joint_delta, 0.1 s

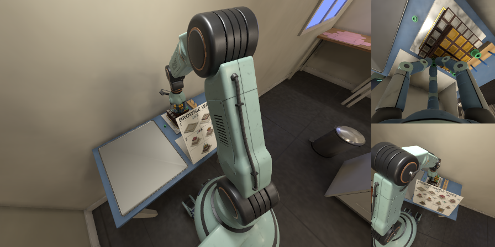R joints 12 25 101 2 47 71, 474 -106 140, 0 -1 -100, 10 -100 1, 9, tips 0 -11 147, 12 7 146, -11 7 146. Torso joints 279. Base. Camera 32 166 700, 48 -36 -80, -60 -80 0

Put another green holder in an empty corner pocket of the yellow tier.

R500507500501494501491t500504498i494497497m504497497
